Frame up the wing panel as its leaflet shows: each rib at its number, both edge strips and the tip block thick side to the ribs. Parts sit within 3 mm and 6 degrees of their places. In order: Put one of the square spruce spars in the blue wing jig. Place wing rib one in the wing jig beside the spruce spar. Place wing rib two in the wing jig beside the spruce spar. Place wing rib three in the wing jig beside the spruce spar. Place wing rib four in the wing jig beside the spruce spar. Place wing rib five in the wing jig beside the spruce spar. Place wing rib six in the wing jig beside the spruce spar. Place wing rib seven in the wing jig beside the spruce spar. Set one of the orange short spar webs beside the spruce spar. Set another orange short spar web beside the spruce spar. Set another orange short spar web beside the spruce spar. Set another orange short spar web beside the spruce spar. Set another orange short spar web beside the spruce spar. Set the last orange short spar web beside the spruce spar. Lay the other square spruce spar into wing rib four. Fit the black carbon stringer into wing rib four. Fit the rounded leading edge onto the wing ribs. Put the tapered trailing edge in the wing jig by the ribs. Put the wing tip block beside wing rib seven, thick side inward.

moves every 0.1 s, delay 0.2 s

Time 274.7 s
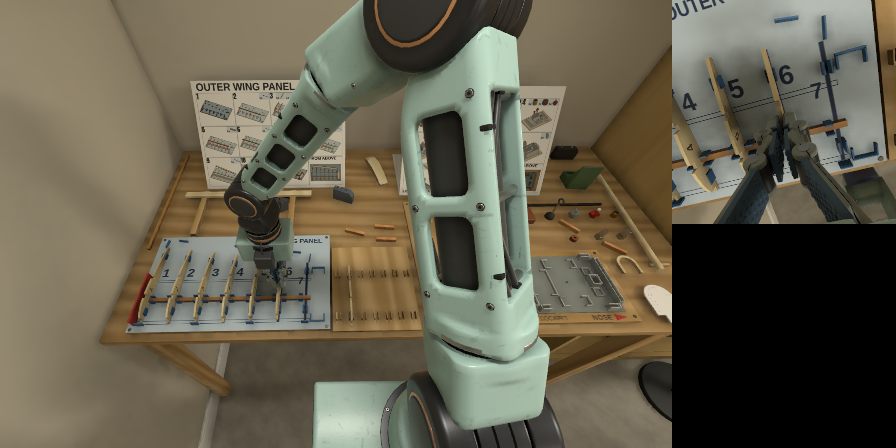C552 R463655333500600501600500500003e516518311 E499552

R500505500
R500504500
hold
R500502500
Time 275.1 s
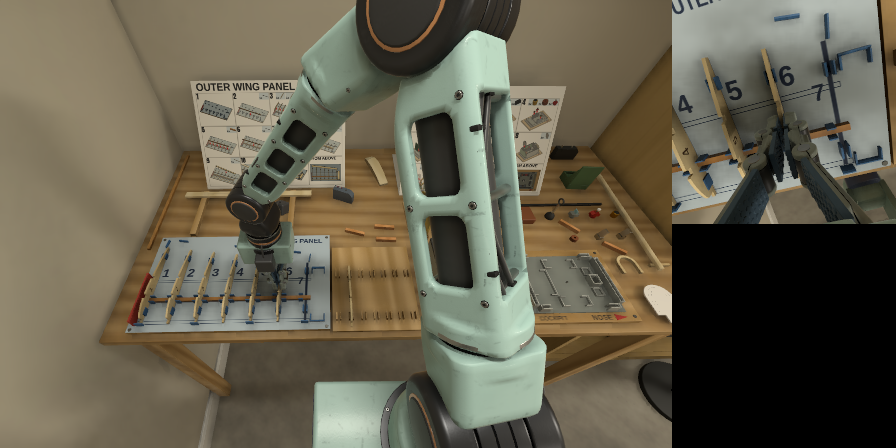C552 R463657333500600501600500501003e514519313 E499552

hold
hold
R500500500
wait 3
R500500500500500500514
R500500500500500500505
hold
hold
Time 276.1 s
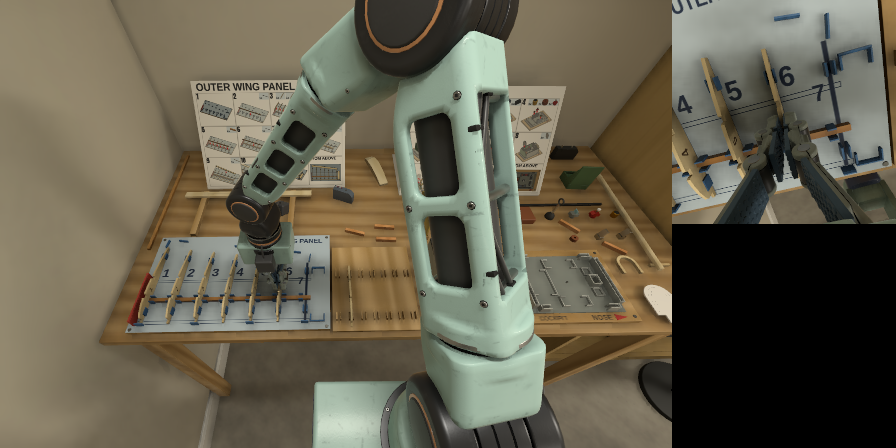C552 R463657333500600501600500501004e514519312 E499552

hold
R500496500
R500492500
R502487500500500500505
R506485500
